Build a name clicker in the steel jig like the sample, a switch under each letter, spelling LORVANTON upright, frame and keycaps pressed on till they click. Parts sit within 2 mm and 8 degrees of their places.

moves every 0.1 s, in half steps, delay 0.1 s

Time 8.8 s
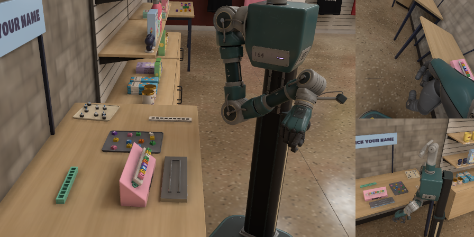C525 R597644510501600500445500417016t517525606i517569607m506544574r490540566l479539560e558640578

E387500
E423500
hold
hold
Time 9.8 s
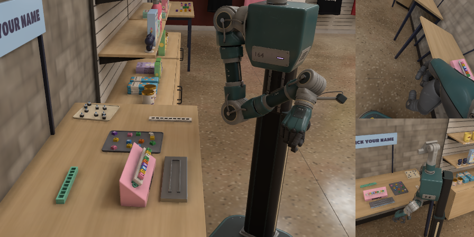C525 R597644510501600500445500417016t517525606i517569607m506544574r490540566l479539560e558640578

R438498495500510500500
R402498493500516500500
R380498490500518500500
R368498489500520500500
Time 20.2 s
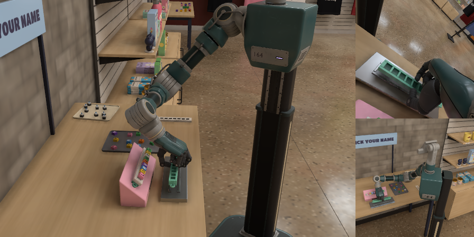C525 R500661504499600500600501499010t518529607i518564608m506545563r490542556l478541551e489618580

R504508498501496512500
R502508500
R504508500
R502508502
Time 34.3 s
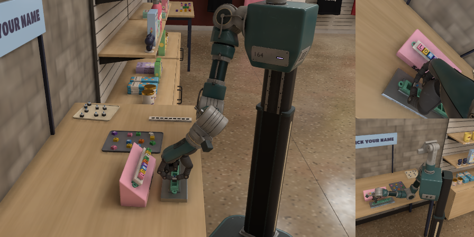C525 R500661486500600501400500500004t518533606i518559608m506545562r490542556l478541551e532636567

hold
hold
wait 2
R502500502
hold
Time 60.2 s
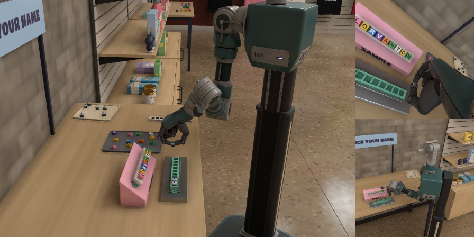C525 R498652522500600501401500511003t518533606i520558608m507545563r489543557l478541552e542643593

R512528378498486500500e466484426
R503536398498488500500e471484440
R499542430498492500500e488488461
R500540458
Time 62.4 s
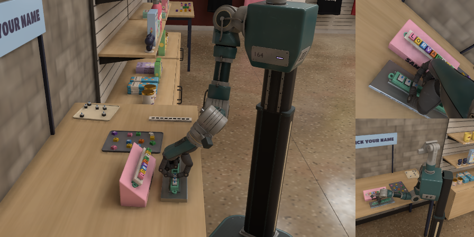C525 R500665496498600497400498500003t519533607i520557608m507545563r489543556l478542551e539640577

hold
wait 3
R504500500
R504502500
hold
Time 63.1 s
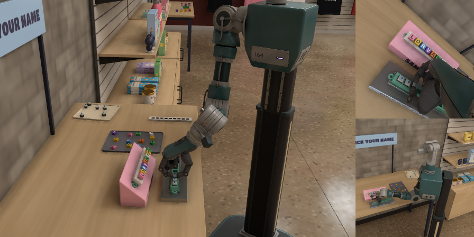C525 R500664496497600496400497501003t519533607i520557608m507545563r489543556l478542551e539640577

hold
hold
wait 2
R502502498
hold
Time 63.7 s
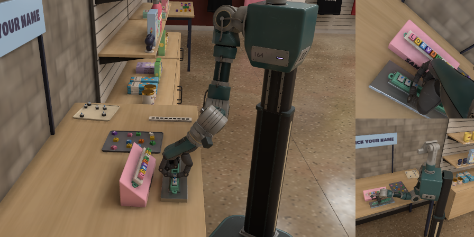C525 R500664496497600496400497501003t519533607i520557608m507545563r489543556l478542551e539640577

hold
R502498500
hold
hold
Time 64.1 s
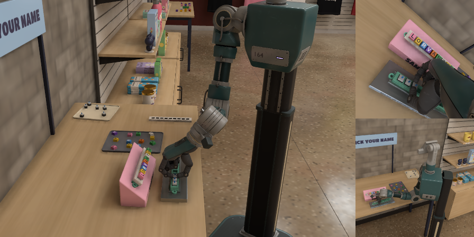C525 R500664496497600496400497501003t519533607i520557608m507545562r489543556l478542551e539640577

Rt500505498i500495497
Rt500502499i500498499
Rt500499500i500501500
R504498500t500498500
Rt500497500i500503500
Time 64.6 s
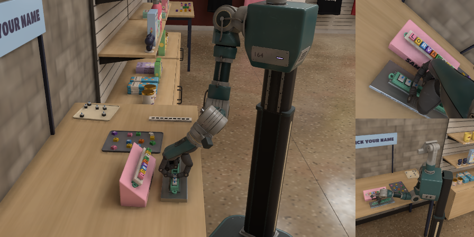C525 R500664496497600496400497500004t519533607i519558608m507545562r489543556l478542551e539640577

Rt500496500i500505500m500499502r500499501l500499501
R502498500t499497500i499506500m500499505r500498504l501498504
Rt499499500m500499506l501499503
Ri499502500m499500506r501498504l501498505
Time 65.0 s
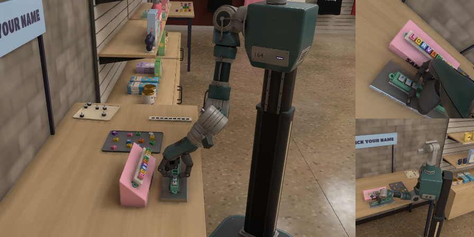C525 R500664496497600496400497500010t519529607i519563608m507544565r490542558l478541552e539640577

Rm499500506r500499505l500500503
Ri499500500m500500505l500500503
R502496500r500501503l500500502
R502490500r500500502
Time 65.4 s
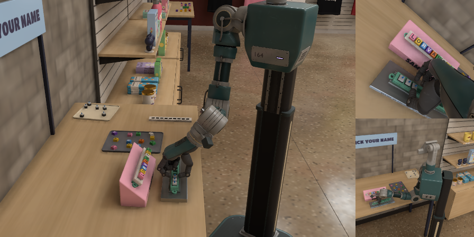C525 R500664496497600496400497500011t518529607i518565608m506544572r490540564l478540557e539640577

R502466500
R500440504r500500501l501500501e475492485
R493430518500502500500e456492494
R480436537e453494510
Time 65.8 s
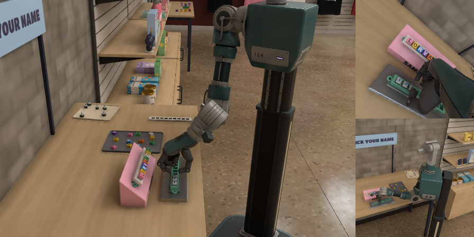C525 R500658496497600496400497501011t518529607i517565608m507544574r490540566l478540559e537640575

R460450570502504500500l500499501e462502536
R445460597502506500500e465506560
R434474615502506500500e466508580
R432484619500506500500e470504589
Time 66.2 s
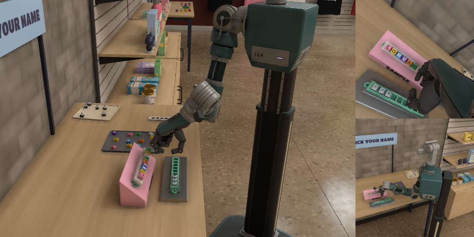C525 R493648508497600497400497503011t518529607i517565608m507544574r490540566l478539560e529640582

R432492617502506498500e488504587
R432496617502506498500
R434500617502506500500
R432502619502508500500
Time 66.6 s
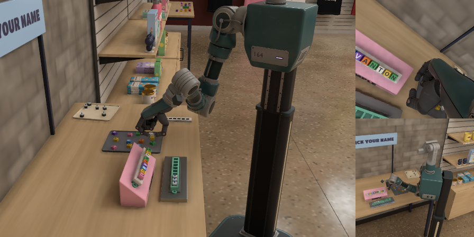C525 R478646532499600497400499507011t518529607i517565608m507544574r490540566l478539560e525641599

R432504619502508500500
R432506617502506500500e499482592
R434510617502506500500e504478590
R432512617500506500500e506476584
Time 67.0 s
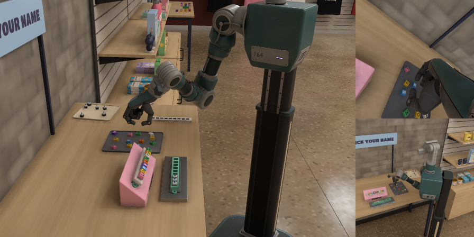C525 R464647555499600498401499512011t518529607i517565608m507544574r490540566l478539560e525638618

R432512617500508500500e510476575
R432514617502508500500
R432516617502506500500
R432518617502506502500
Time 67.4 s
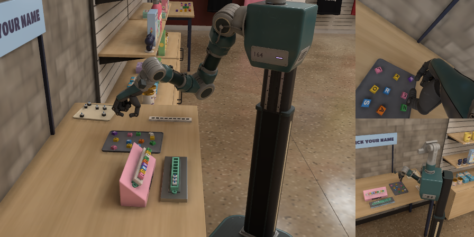C525 R450649579500600499401500516011t518529607i517565608m507544574r490540566l478539560e526633633

R432520617500506502500
R434522615502508500500e498474542
R432526615502508500500
R434528613502506500500
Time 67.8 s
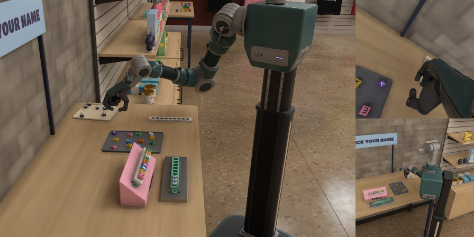C525 R436654602500600499402500520011t518529607i517565608m507544574r490540566l478539560e528629642

R441534605500506500500
R447534592
R461536566502504502500
R476532543
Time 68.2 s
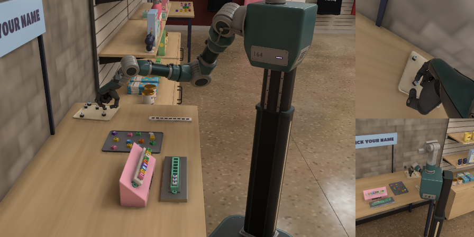C525 R424660624501600499403501524011t518529607i517565608m507544574r490540566l478539560e525625646

R491522518
hold
R502502498
hold
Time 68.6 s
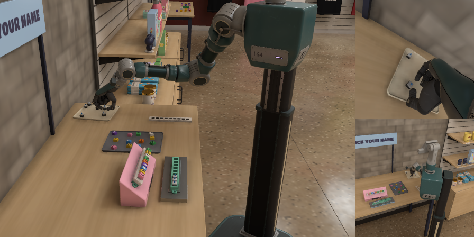C525 R420665629500600500403500525011t518529607i517565608m507544574r490540566l478539560e524624647

hold
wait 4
R500494498
R500490498500506500500
R498492500500526500500
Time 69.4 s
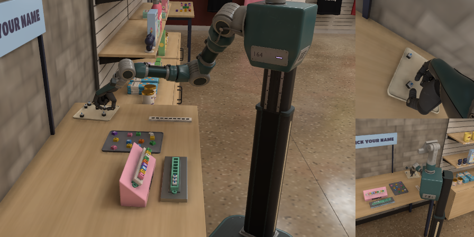C525 R420664629500600500403500525011t518529607i517565608m507544574r490540566l478539560e524624646

R496498504500548500500e478518463
R496504502500552500500
R496506502500542500500
R500504500500524500500
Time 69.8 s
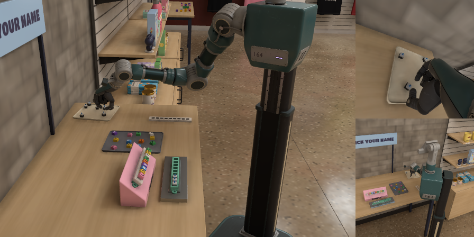C525 R419665630500600500414500552011t518529607i517565608m507544574r490540566l478539560e521627641

R500500500
hold
hold
hold
R500514496
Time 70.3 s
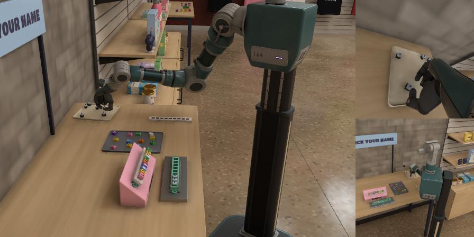C525 R419665630500600500418500557011t518529607i517565608m507544574r490540566l478539560e520628638

R498526494
R498532494
R500522498
R502512500
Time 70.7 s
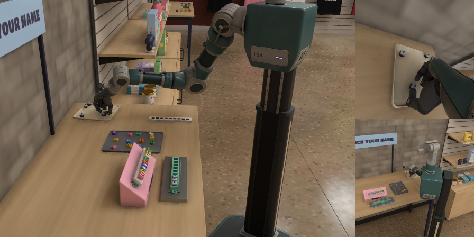C525 R418670629500600500418500557011t518529607i517565608m507544574r490540566l478539560e519629636

hold
hold
R502498500500502500500t500503500i501497500
Rt500505500i501495500
Ri501495500
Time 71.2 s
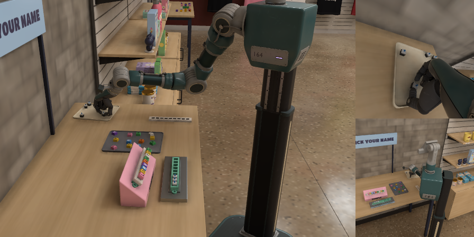C525 R418671629500600500418500558008t518530607i518563608m507544574r490540566l478539560e520629636

Ri500495500
Ri500495500
Rt500499499i500498499
Rt500502497i501497497m500500498r500500498l501501498
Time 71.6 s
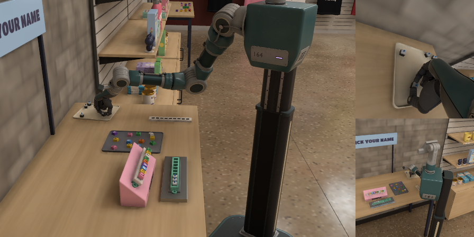C525 R418671629500600500419500558004t518533607i518559609m507544574r490540566l478539560e520629636

Rm500500497r500500497
Rt500504498i500496499m500500497l501500497
R502496498t500504499m500500497r500500497l500500498
R502480498t500504498i501494498m500500497r500500497l500500498
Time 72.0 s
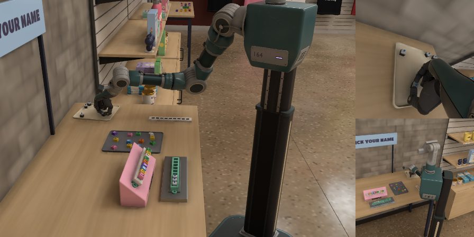C525 R418671629500600500419500558003t518533606i518558608m507544571r490540563l479539557e520629636

R508464498500498500500t500505498m500500497r500500497l500500498
R530458493500496500500
R563468487500494500500t500506497i501493496m500500497r500501497l501501498e543502522
R597478475500492500500e573508524
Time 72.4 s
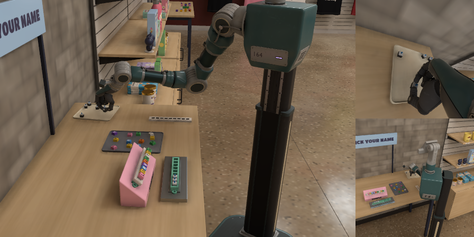C525 R422665628500600500418500557003t518533607i518558608m507544567r490540560l479539555e521629637

R618482464500490500500m500500497r500501497l500501498e591510523
R627484452500488500500
R627486444500486498500m500501498r500501498l500501498
R623490436500486498500e592502505
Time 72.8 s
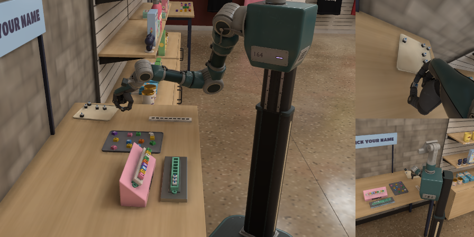C525 R444661621499600500414499551003t518533607i518558608m507544564r490541557l478541552e538631641

R620492428500486498500e575484526
R614492422500486498500r499501499e548466548
R610492415500484498500e534470540
R603494407500484498500e519482523
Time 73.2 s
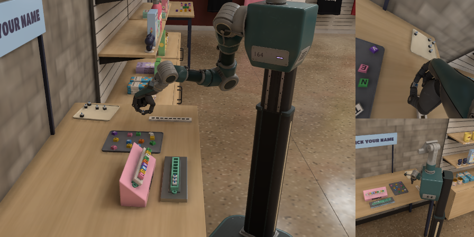C525 R468658607499600501409499542003t518533607i518558608m507545563r490542556l479542551e554629646

R597496399498484498500e504496506
R589496392500484498500e493512486
R582496388500484498500e492530460
R572496381500484500500e487542437
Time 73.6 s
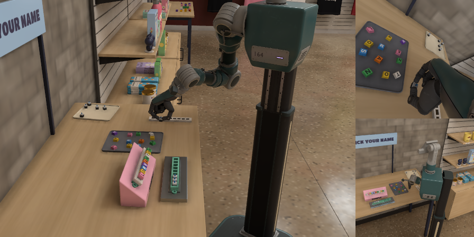C525 R486657588500600501405499532003t518533607i518558608m507545563r490542556l478542551e556627647

R564496375500484500500e463544432
R556498373500484498500e446544421
R546498372500484498500e453544406
R537502368500484498500e469542388
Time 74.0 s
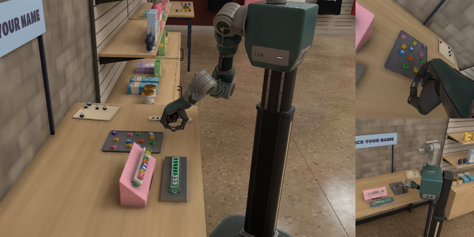C525 R498657563500600501402500522003t518533607i518558608m507545563r490542556l478542551e550635634

R529502363500484500500e478534379
R519502363498486500500e480524379
R513502364498486500500e480516381
R503506366498486500500e480506383
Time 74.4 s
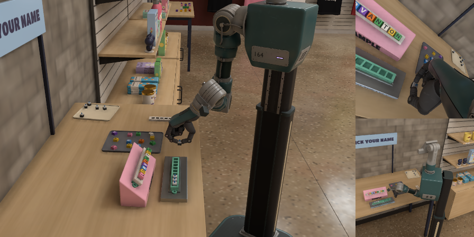C525 R503657536500600500401500512003t518533607i518558608m507545563r490542556l478542551e545643610

R497508368500486500500e480498387
R488510377498488500500e479490399
R485512391498490500500e480486413
R486516417498494500500
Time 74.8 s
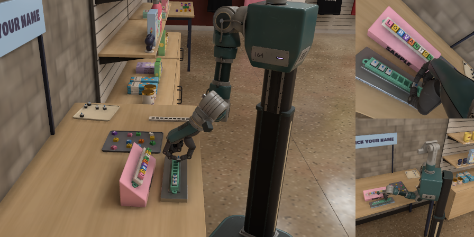C525 R502659510500600501400500503003t518533607i518558608m507545563r490542556l478542551e541643588

R489518445498496500500
R493514474
hold
hold
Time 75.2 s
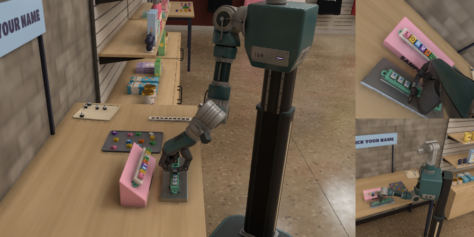C525 R500662500500600500400500501003t518533607i518558608m507545563r490542556l478542551e539641578

hold
hold
hold
R502500502
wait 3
R504500502498500502500
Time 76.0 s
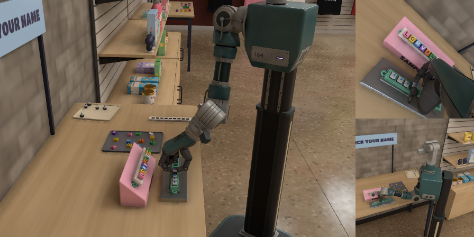C525 R500662500500600500400500501003t518533607i518558608m507545563r490542556l478542551e539641578

R506500504494498504500
R506502504492498506500
R504502502496500504500
R502504500
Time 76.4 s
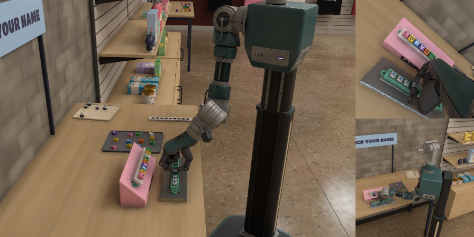C525 R500662501498600496400498500003t518533607i518558608m507545563r490542556l478542551e539641581

R502506500
R502510500
R502510502
R502508502
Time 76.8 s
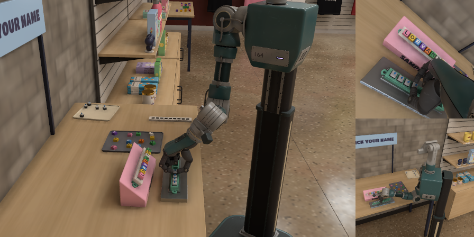C525 R500664501498600496400498500003t518533607i518558608m507545563r490542556l478542551e540642581

hold
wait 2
Rt501503498i501497498
Rt500500499i500499500
Rt500499500i500501500
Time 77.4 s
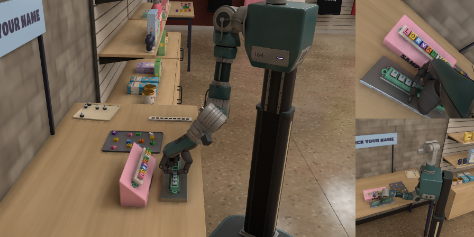C525 R500665501498600496400498500003t518533607i518558608m507545563r490542556l478542551e540642582

Rt500498500i500502500
Rt500497501i500503500
Rt500496500i499505500m500500501r500500501l500500501
Ri499505500m500499505r500500503l500499502
